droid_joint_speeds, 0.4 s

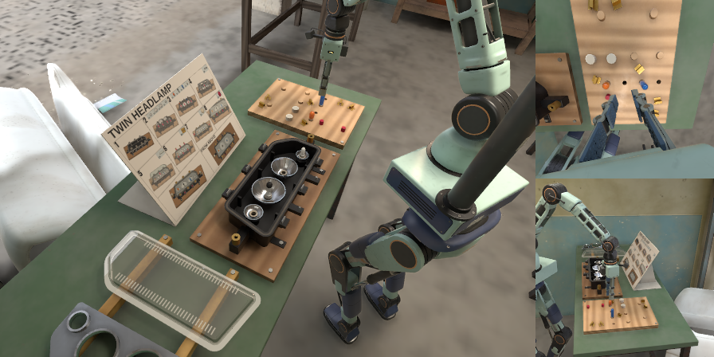R joints -7 33 0 100 0 48 -41, 528 55 116, -1 0 -100, 73 -68 -1, 33. Torso joints 391. Base. Camera -259 779 765, 56 -37 -74, -49 -87 6

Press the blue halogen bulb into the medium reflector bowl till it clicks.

[0.16, 0.26, -0.01, -0.27, 0.01, 0.01, -0.17, 0.76, 0.000, 0.000, 0.000, 0.000]
